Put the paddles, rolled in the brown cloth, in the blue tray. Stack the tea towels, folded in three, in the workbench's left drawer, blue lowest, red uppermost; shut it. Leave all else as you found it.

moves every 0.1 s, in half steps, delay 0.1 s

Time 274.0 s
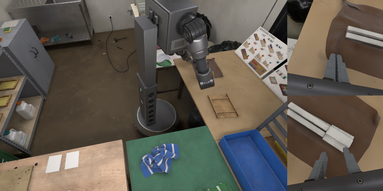C551 R631743522543589517572478434036e602693437 L617752566571570509513500401002e514697598

R481510484516528491500
R480512486516528491500
R478512485516528491500
R479510483514528491500
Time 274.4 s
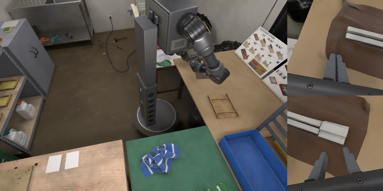C551 R626746518554582518552484416036e627679445 L617752566571570509513500401002e514697598

R481510482514528491500
R482510485514528491500
R481510484514530491500e510474585
R481510484514530491500e501486552
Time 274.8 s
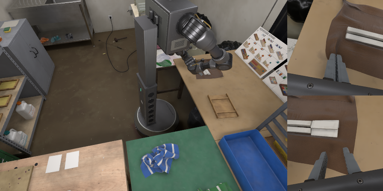C551 R623748514563576515535491407036e633671462 L617752566571570509513500401002e514697598

R479508483514528491500e494498526
R479510483514528491500e487508516
R485512490511520494500e486514503
R493512497e490512492
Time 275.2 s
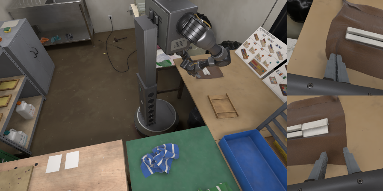C551 R619750510571570510514500401036e633670471 L617752566571570509513500401002e514697598

R500510500e495508490
R500510500e497506490
R500508500e497506490
R500506500500500500494e497504490
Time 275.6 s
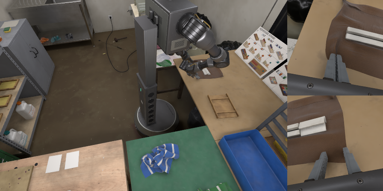C551 R619752510571569509513500401036e631672469 L617752566571570509513500401002e514697598

R499506502e497506492
R500506506e497506492
R499506508499500502494e497506492
R501506509e496506494
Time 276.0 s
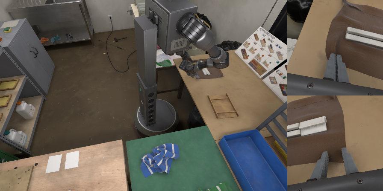C551 R619752511572569509512500401025e631673468 L617752566571570509513500401002e514697598

R499506508501498503494e498504495
R499506508e498504493
R499506508500500500494e497506492
R499506508
